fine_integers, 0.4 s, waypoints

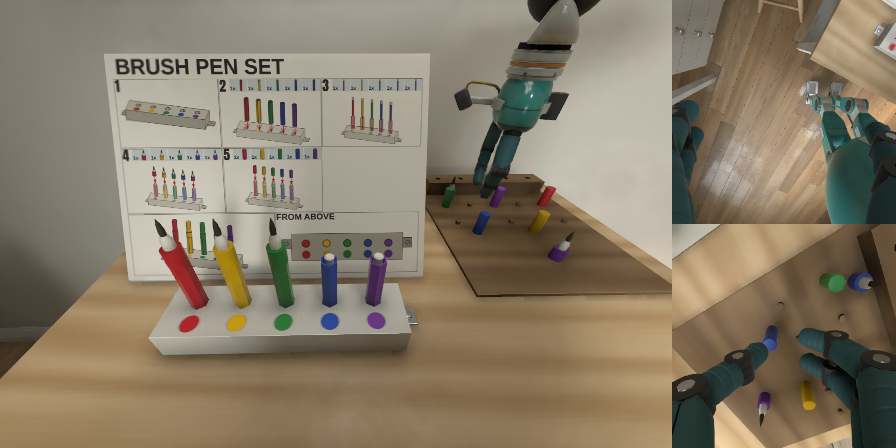R 417 -408 94, 1 0 -100, 66 -75 0, 24, tips 0 -21 146, 12 20 147, -12 20 147. L 313 358 418, 0 -1 -100, 1 -100 1, 126, tips 0 75 145, 12 -74 147, -12 -74 147. Base. Head -24 37. Camera 188 -35 278, 73 -33 -60, -41 -91 0
41737,-40754,9434,-29382,-11048,-116,2423,0,-2150,14607,1152,1967,14662,-1151,1998,14707,31318,35773,41800,31356,82,15,12610,0,7513,14545,1152,-7407,14654,-1151,-7407,14654,0,0,0,-4195,6396

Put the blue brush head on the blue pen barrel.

45427,-41679,9228,-31268,-2613,-66,2470,0,-2156,14603,1151,2023,14656,-1152,2011,14703,31327,35767,41817,31356,81,19,12610,0,7513,14545,1152,-7407,14654,-1151,-7407,14654,-11,-17,-1,-4193,6395
